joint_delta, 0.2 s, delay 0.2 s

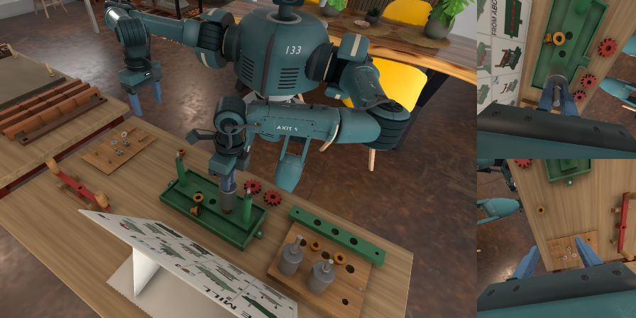R joints 120 77 -102 128 -75 99 -29, 330 -305 1016, 1 0 -100, 99 -16 1, 70. L joints 96 17 -91 89 96 -91 -21, 464 21 963, 0 -1 -100, -100 5 0, 16. Torso joints 356. Base. Camera 846 181 1475, -66 -24 -72, -38 92 5

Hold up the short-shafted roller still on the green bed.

R500501500502499500500500 L507500506500505492501484 B500500500
